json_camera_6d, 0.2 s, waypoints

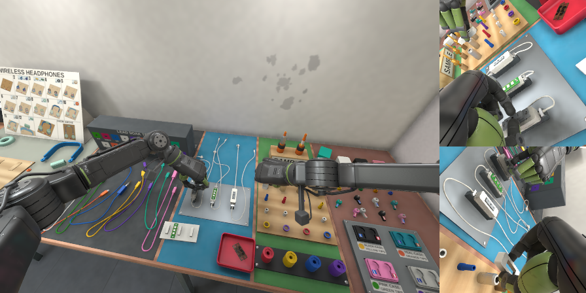R 153 115 614, 16 33 93, -95 -22 24, 6, tips 16 31 124, 16 60 125, 7 45 62, -10 43 56, -22 41 50. L -82 149 658, 4 74 67, -99 -8 14, 0, tips 18 -35 105, 19 -55 107, 7 -43 72, -10 -40 64, -21 -39 58. Base. Camera 585, 0 -74 -67
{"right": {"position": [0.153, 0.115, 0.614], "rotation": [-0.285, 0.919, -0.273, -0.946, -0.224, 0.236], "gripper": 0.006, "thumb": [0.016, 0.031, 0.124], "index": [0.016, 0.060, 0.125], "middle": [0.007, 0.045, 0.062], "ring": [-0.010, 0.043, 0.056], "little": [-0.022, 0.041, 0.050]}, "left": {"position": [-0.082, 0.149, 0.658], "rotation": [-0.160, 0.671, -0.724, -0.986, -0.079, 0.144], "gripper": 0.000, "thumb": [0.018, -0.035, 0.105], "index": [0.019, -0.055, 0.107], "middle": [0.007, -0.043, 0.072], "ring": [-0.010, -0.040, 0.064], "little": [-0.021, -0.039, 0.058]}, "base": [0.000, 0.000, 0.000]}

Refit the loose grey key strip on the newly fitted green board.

{"right": {"position": [0.153, 0.116, 0.614], "rotation": [-0.286, 0.919, -0.273, -0.946, -0.224, 0.236], "gripper": 0.000, "thumb": [0.017, 0.038, 0.122], "index": [0.017, 0.053, 0.123], "middle": [0.007, 0.045, 0.062], "ring": [-0.010, 0.042, 0.056], "little": [-0.021, 0.041, 0.051]}, "left": {"position": [-0.081, 0.147, 0.655], "rotation": [-0.160, 0.671, -0.724, -0.986, -0.079, 0.144], "gripper": 0.000, "thumb": [0.019, -0.039, 0.105], "index": [0.019, -0.051, 0.106], "middle": [0.007, -0.043, 0.069], "ring": [-0.010, -0.040, 0.061], "little": [-0.020, -0.039, 0.056]}, "base": [0.000, 0.000, 0.000]}
